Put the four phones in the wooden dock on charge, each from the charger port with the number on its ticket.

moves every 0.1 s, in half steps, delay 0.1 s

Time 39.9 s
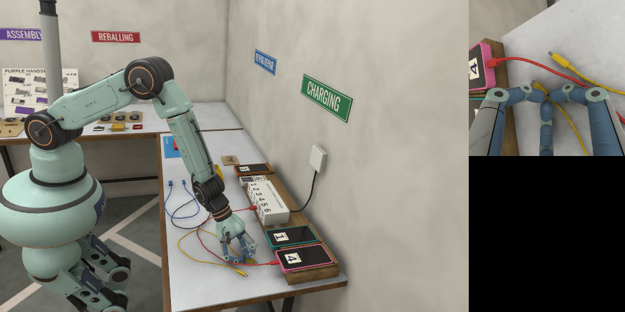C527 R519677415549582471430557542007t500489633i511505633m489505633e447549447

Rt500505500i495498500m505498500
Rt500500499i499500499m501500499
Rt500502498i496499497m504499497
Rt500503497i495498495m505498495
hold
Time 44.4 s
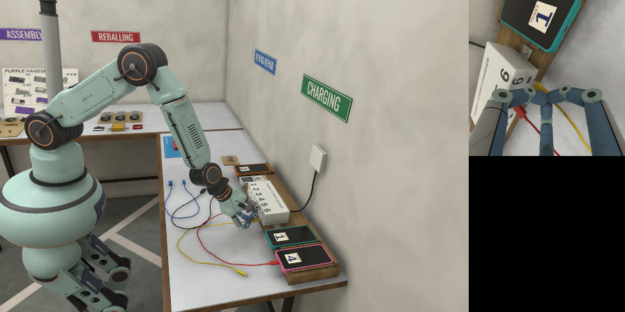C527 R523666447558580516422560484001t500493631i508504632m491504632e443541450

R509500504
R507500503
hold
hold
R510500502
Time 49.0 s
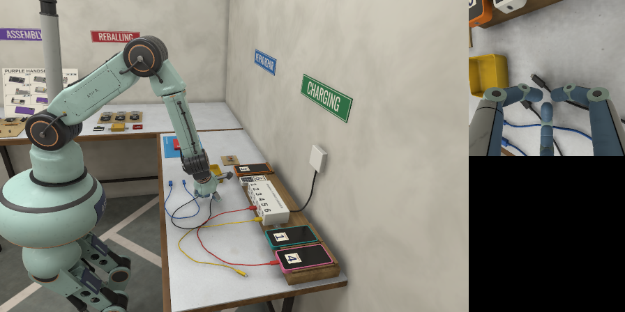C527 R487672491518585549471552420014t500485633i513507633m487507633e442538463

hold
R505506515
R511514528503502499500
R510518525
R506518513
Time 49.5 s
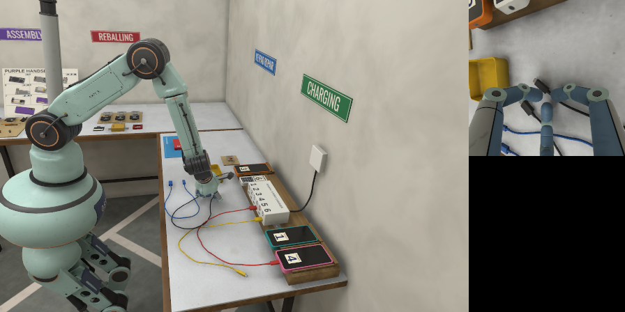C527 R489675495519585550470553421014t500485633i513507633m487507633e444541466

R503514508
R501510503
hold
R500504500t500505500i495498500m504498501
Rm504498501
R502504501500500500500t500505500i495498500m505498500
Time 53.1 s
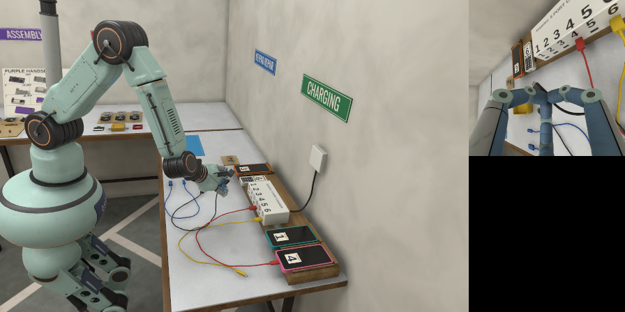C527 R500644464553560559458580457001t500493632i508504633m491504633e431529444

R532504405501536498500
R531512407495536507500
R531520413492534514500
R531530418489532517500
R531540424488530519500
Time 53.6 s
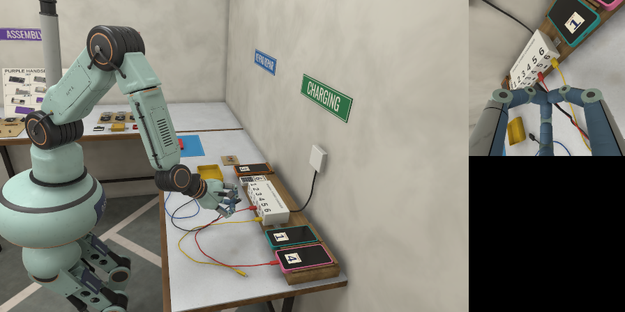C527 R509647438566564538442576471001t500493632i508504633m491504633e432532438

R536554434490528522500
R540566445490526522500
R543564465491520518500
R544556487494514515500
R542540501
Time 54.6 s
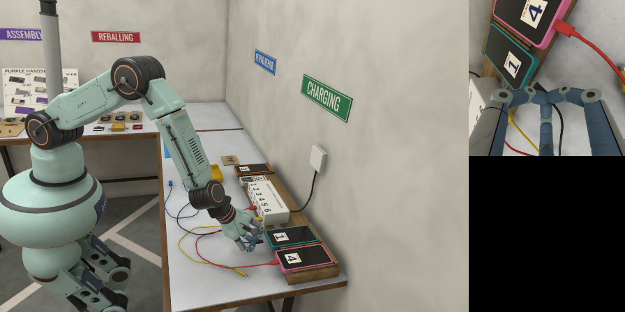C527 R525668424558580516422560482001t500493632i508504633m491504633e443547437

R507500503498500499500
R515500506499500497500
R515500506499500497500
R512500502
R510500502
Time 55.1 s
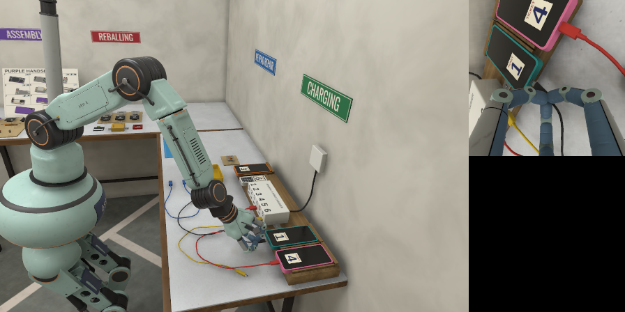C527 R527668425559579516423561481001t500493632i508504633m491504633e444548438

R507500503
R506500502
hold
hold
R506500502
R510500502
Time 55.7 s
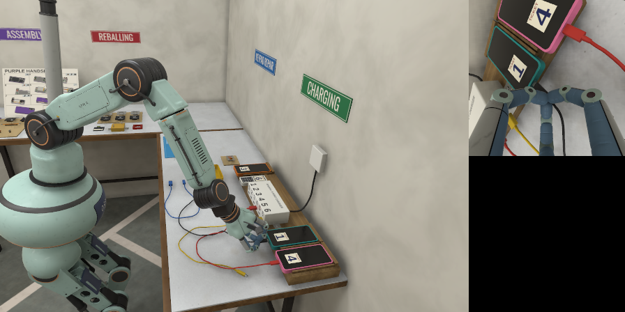C527 R528668425559579515423561481001t500494632i508504633m491504633e444548438

R512500502
R514500503
R516500504
R514502503
hold
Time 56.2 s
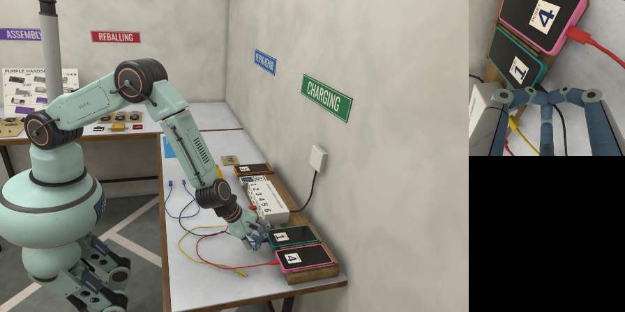C527 R530668425559579515423561481001t500494631i508506633m491506633e445549438

R512502502
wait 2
R506502502t500500499i495496497m506496497
R500502500t500496500i499498498m502498498
R500502500t500492501i504501499m498501499
R500500500t500492501i505502500m496503500
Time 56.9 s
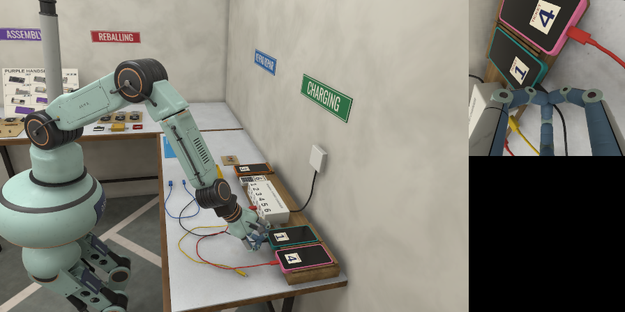C527 R530668425559579516423561481003t500492631i508505632m491505632e445549438

R494498498i505503501m495503501
R486494497m497502501
R481486495i501501500
R479476494
R479464494
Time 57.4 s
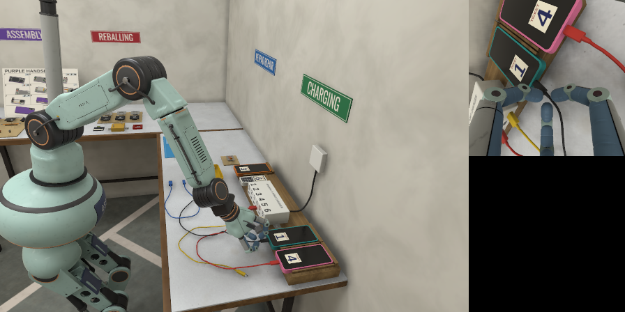C527 R527666425559579515423561481015t500485632i513508633m487508633e442545438

R478452496
R478444496
R481438495
R482444495
R486456497
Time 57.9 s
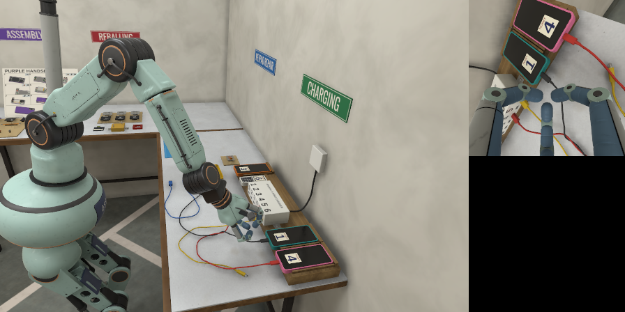C527 R521651423560579515423562481014t500485632i513508633m487508633e434533440

R492474499
hold
hold
hold
B500499500
B500496500
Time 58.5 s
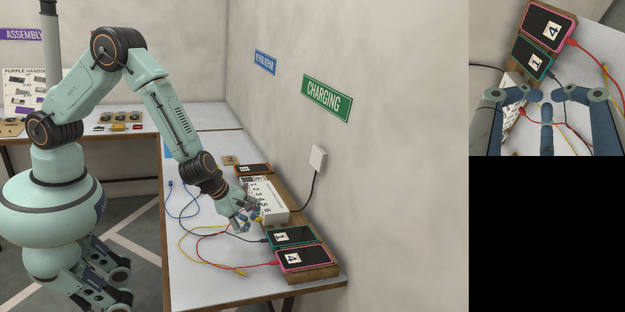C527 R520647423559579516423561481014t500485632i513508633m487508633e432531440

B500491500
B500486500
B500482500
B500478500
B501474500
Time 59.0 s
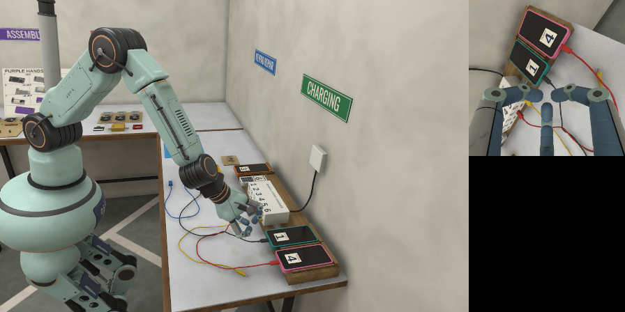C527 R521647416559579515423561481014t500485632i513508633m487508633e434531432

B501471500
B501469500
B501466500
B500464500
B500463500
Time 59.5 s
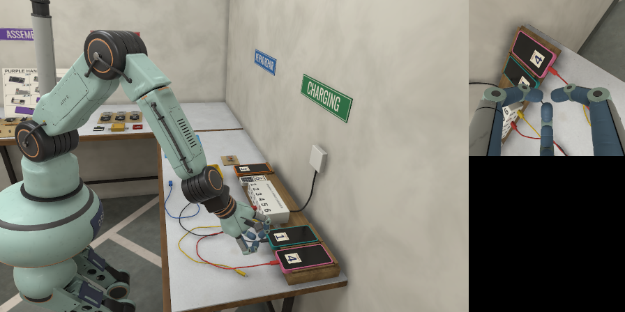C527 R526647400559579515423561481014t500485632i513508633m487508633e438531415

B501463500
B501463500
B501464500
B501464500
B501466500
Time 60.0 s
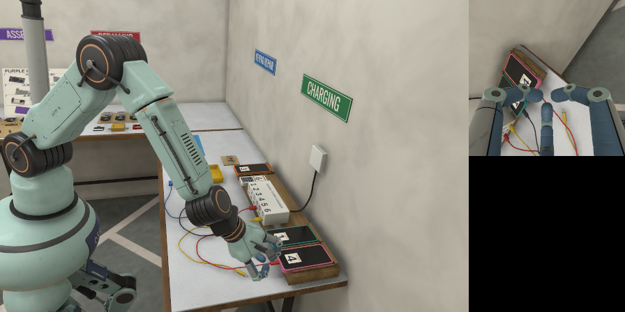C527 R531647380559579516423561481014t500485632i513508633m487508633e443531396

B500469500
B500473500
B501476500
B501480500
B500483500
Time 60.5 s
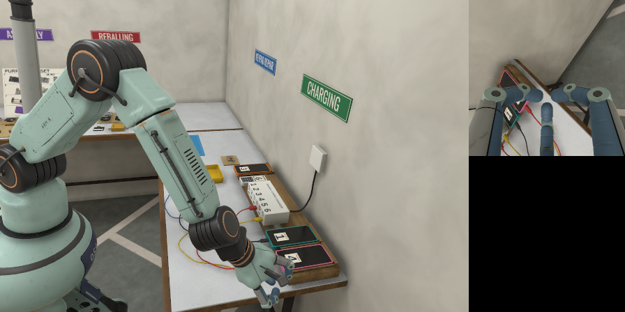C527 R534647365559579516423561481014t500485632i513508633m487508633e447531382

B500487500
B500492500
hold
hold
hold
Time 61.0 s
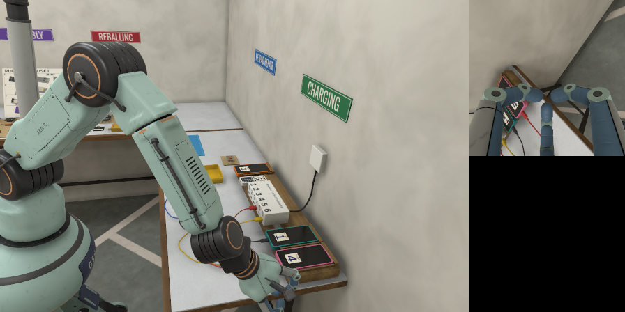C527 R536647361559579516423561481014t500485632i513508633m487508633e448531378

hold
hold
R492502514
R485504535
R476506551501496496500
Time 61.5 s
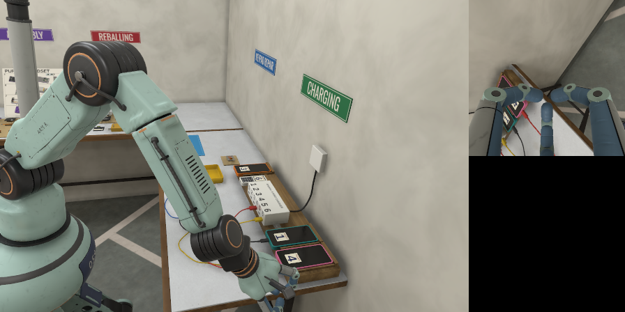C527 R534647363559579516423561481014t500485632i513508633m487508633e447530380

R470508563503492493500
R463510576504488489500
R458512589505486487500
R454510592506484485500
R454510594506482483500
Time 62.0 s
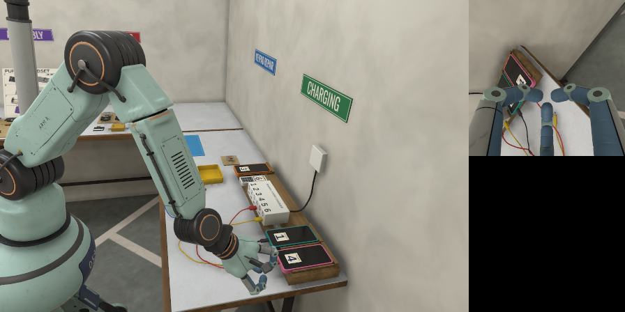C527 R525649383565573523431569477014t500485632i513508633m487508633e446527386

R456510594506480483500
R456510594508478484500
R454508594510478485500
R453508596509476486500
R455508596508476490500
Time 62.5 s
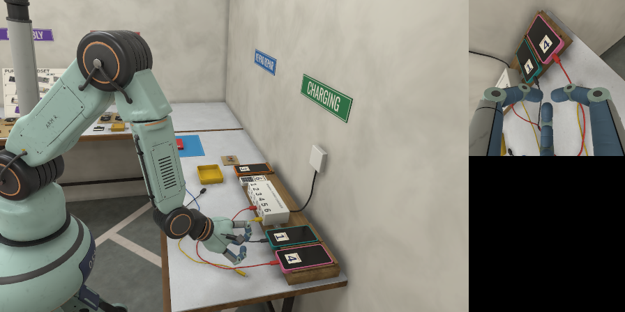C527 R513651410569560540448580470014t500485632i513508633m487508633e449529393

R457508595505476493500
R456508593504474495500
R456508593503474499500
R457508595499476504500
R457508595496476505500
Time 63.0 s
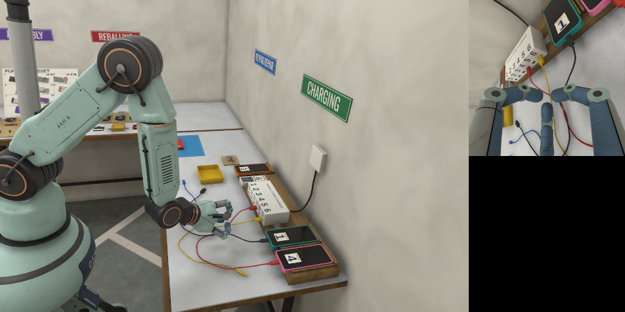C527 R500653436560556557459583462014t500485632i513508633m487508633e452531404

R456510594491476507500
R456512594488476508500
R458512593488478510500
R457514595485478511500
R457518597483478511500
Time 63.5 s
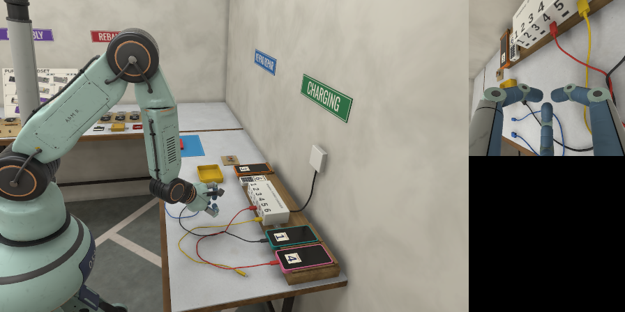C527 R488656462543566562463575446014t500485632i513508633m487508633e447529420

R459520596483480511500
R461526592483482511500
R462530588484484509500
R468536578487488506500
R478538564490490505500
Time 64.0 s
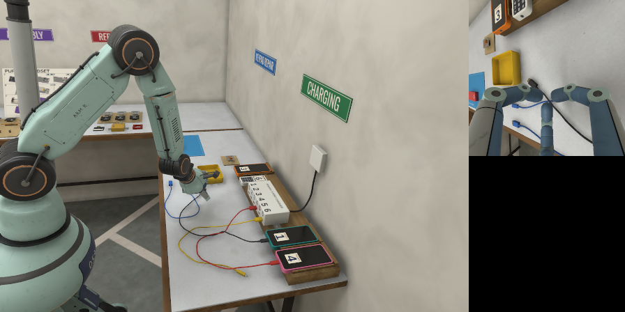C527 R477664487526579556467562429014t500485632i513508633m487508633e442532437

R487536546492492503500
R493534529
R497520514499498502500
R500506504
hold
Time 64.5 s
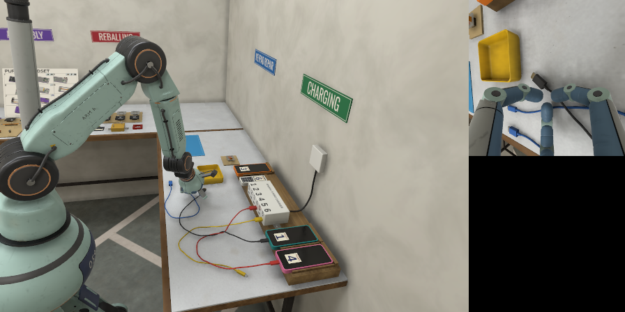C527 R474672497521582553469557424014t500485632i513508633m487508633e443537444

hold
R505508510
R510516519
R510520519498502499500
R506518513
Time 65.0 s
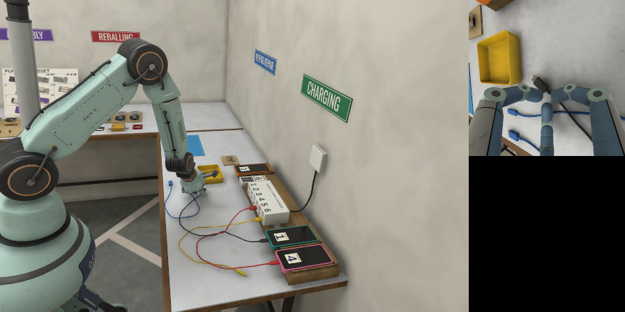C527 R476674499521582553469557424014t500485632i513508633m487508633e444540446

R503512508
R503510503
hold
hold
Rt500505500i496498500m504498500
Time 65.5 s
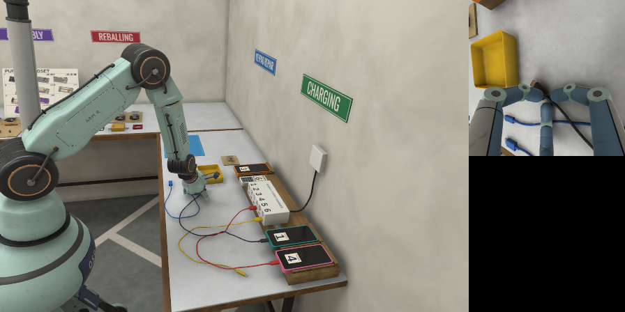C527 R476677500522582552469557424014t500485632i513507632m487507632e445542447

R501504503
Rt500505500i496498500m504499500
Rt500504500i496498500m505499500
Rt500504500i496498500m505499500
Rt500499500i498499500m501501500
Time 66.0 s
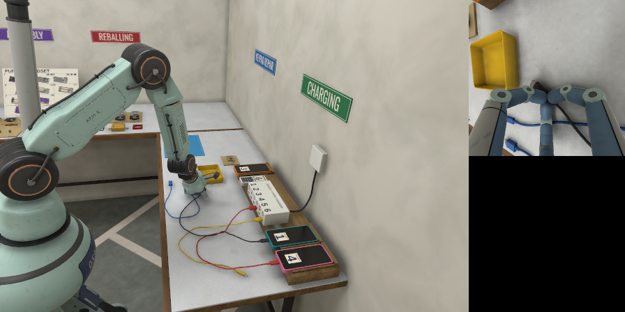C527 R476677501522582553469557424003t500492633i509505633m491505633e445542447

Rt500502499i497498498m504499498
Rt500504498i494497496m506497496
R500500500
R500496500
R502490501
R500484500
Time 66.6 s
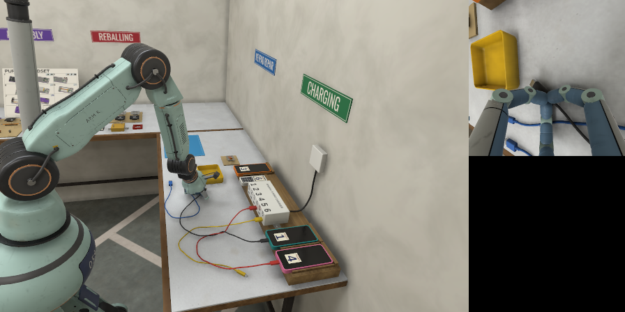C527 R476676501522582553469557424001t500493632i508504633m491504633e445541447

R500478500
R500472500
R500464500
R498458499
R500464500
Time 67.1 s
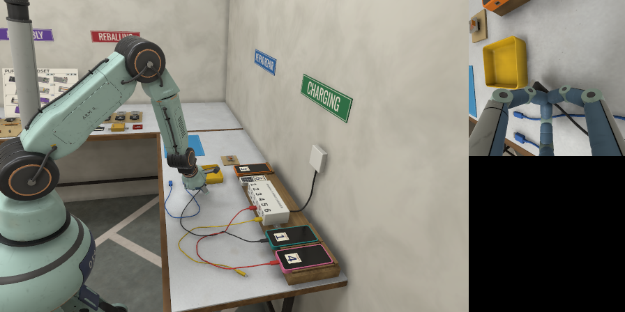C527 R476668501522582553469557424001t500493632i508504633m491504633e441534444

R501484498
hold
hold
hold
R503480499502506505500
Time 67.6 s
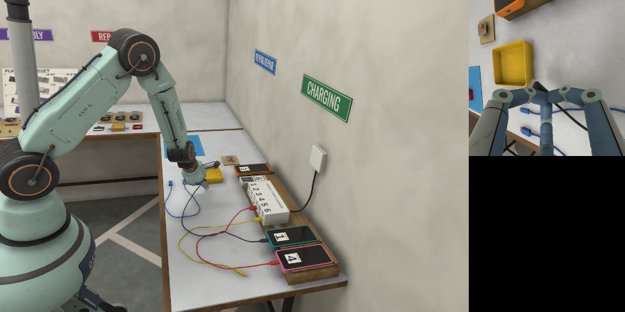C527 R476665500522582553469557424001t500493632i508504633m491504633e440533443

R506462496503514510500
R510460491501518513500
R514468490501522515500
R519474488499526515500
R520478486496526511500
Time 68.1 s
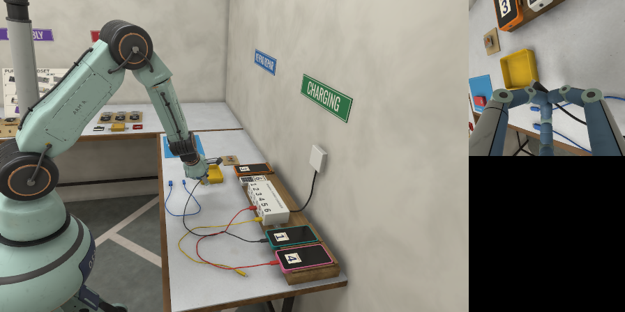C527 R479657499521584551452554431001t500493632i508504633m491504633e436527438

R526478482493528508500
R529480479492528503500
R529488479490522498500
R529494481488514493500
R529496481486510491500
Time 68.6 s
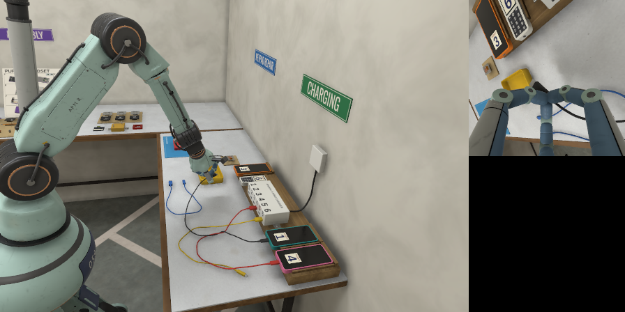C527 R486652493529588539435547440001t500493632i508504633m491504633e433524436

R529498479485512490500
R537504476485518488500
R542510473486524486500
R536514479493528489500
R527518487499530491500
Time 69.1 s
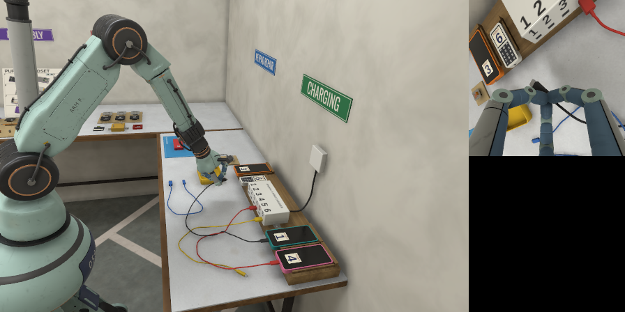C527 R496654486542588521430547445001t500493632i508504633m491504633e435526439

R523520491505528491500
R521522495510528491500
R522524498512528492500
R523528502514524492500
R526532505515522493500
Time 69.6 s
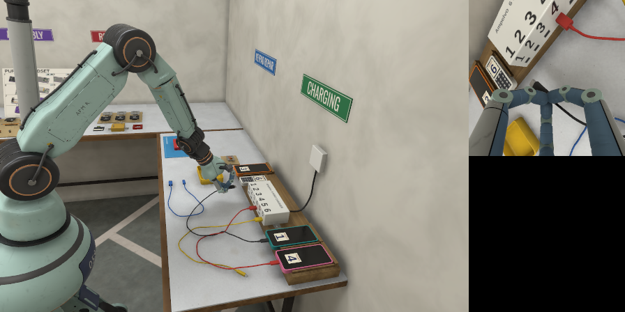C527 R503659484553583515423555468001t500493632i508504633m491504633e439533443

R529530507515518495500
R532522506508512495500
R526514504
R514506503
R504502501
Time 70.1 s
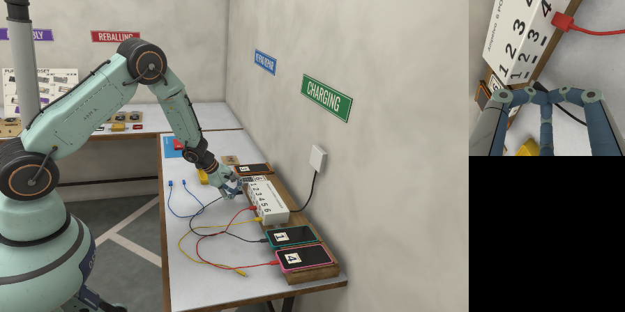C527 R510666485558580515422560482001t500493632i508504633m491504633e444539446

hold
hold
R504500500
R510500502502502501500
R512500502
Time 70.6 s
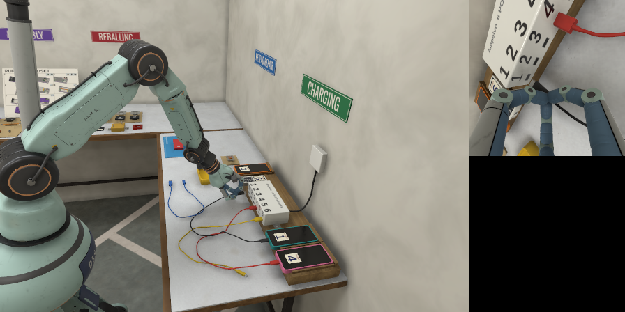C527 R512666486558580515422560482001t500493632i508504633m491504633e444539446

R510500502500502500500
R508502501
R509500504
R509500504
R507500503
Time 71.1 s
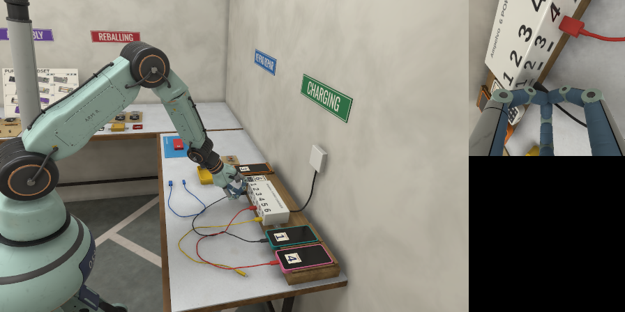C527 R514666486558580515422560483001t500494631i508504633m491504633e445541446

Rt500502499
hold
hold
R508500501
R514500503
R518500505
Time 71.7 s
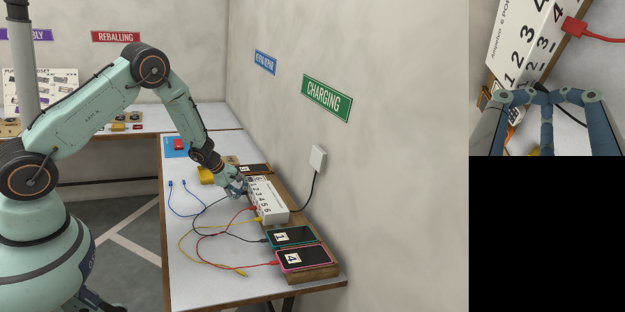C527 R515666486558580515422560483001t500494631i508506633m491506633e445541446

R520500503
R522500504
R524500505
hold
hold
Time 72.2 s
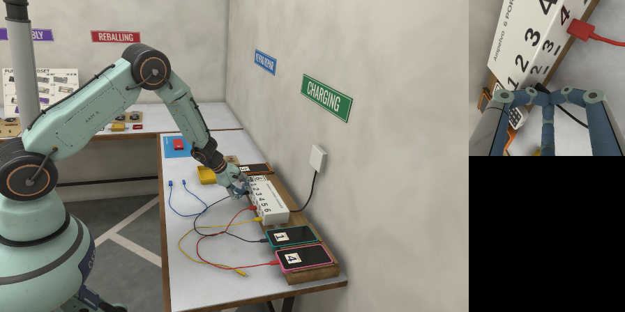C527 R517666487558580515422560483002t500495631i508507633m492508633e446542446

hold
R508500501t500499500i495495497
R503500499t500496501i499497498m501497498
R500502500t500492501i504499499m497499499
R498500499t500491502i505501500m496501500
R494498498t500493502i505501501m495501501
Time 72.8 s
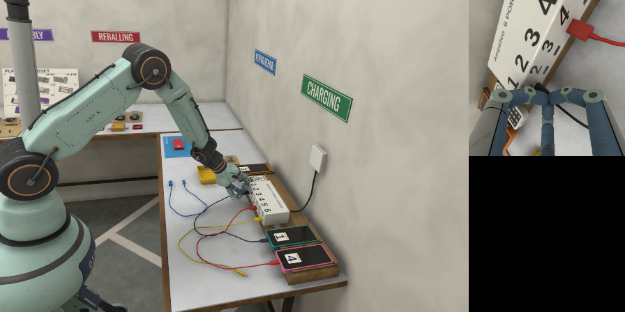C527 R517666487558580515422560483006t500490632i509506632m490506632e446541446

R489494496t500496501
R482486495m499500500
R478476496
R474468496497496501500
R470462499496488500500
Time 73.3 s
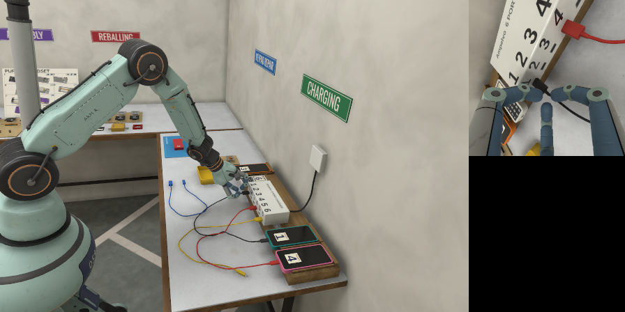C527 R512662486558580515422560483015t500485633i513507633m487507633e442536444

R464464505491478501500
R457470512486466503500
R452478518483456504500
R447484522483450506500
R434490528486446508500
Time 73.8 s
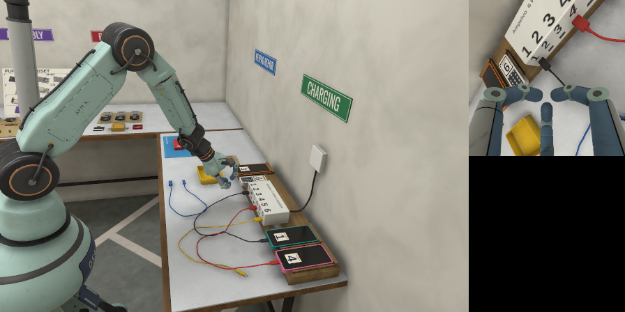C527 R501654489551583522430555454015t500485633i513507633m487507633e435527441

R428490532491446512500
R434498528499460515500
R448502523504478517500
R454504519508486518500
R455504522508486518500
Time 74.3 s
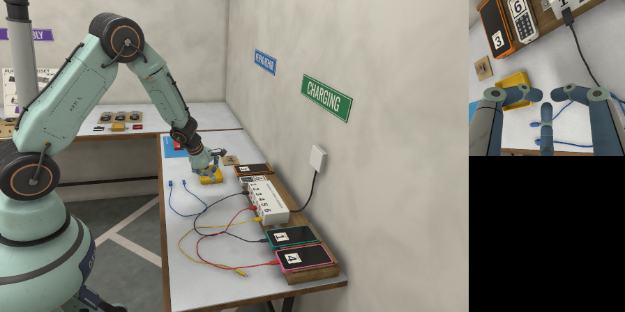C527 R483653497531589534446546430015t500485633i513507633m487507633e431524439

R448510525508474514500
R440520529507454511500
R443524527505442504500
R448528523503438497500
R455534522505438493500
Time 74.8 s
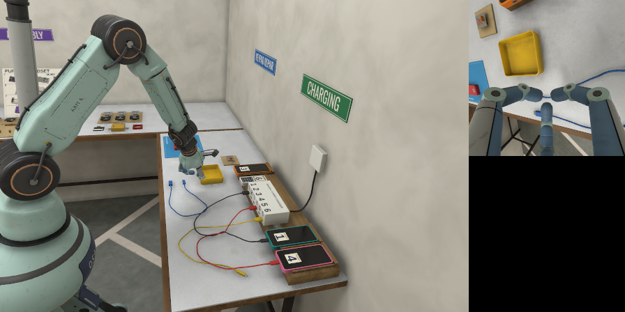C527 R468657504508589546471546416015t500485633i513507633m487507633e433527442

R460538521507442492500
R466542521509448493500
R471544519508456495500
R481544516508468497500
R488538515505478498500
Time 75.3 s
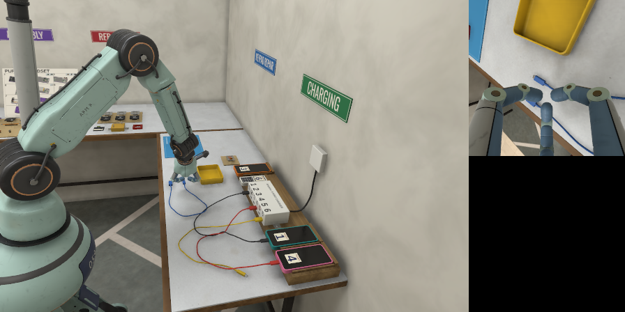C527 R458668510490586551515552416015t500485633i513507633m487507633e439537448

R495526509503488499500
hold
R500502500
hold
hold
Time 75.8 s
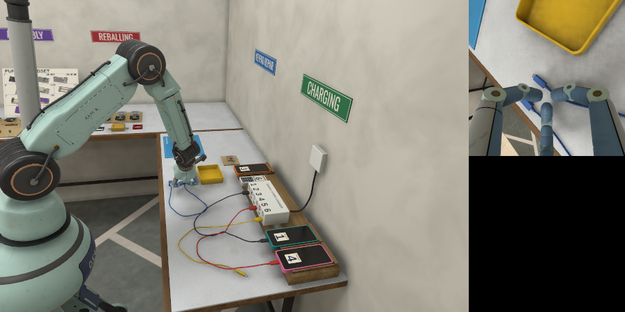C527 R456672512487585552522553418015t500485633i513507633m487507633e441540450

R499504508
R499512521
R497518525499500502500
R497518518
R497516507
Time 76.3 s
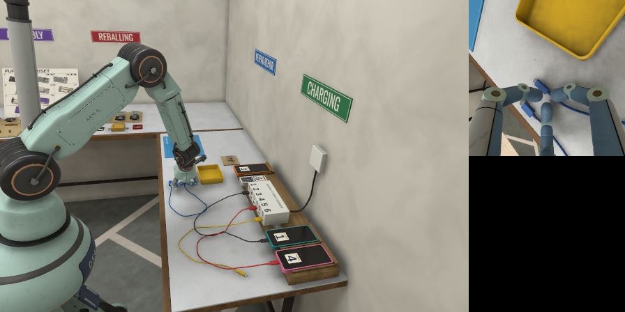C527 R456675516486585551521553418015t500485633i513507633m487507633e441544454

R499512502
R501506503
Ri500501500
Rm500501500
Rt500503500i498500500m502500500
Rt500505500i496498500m504498500
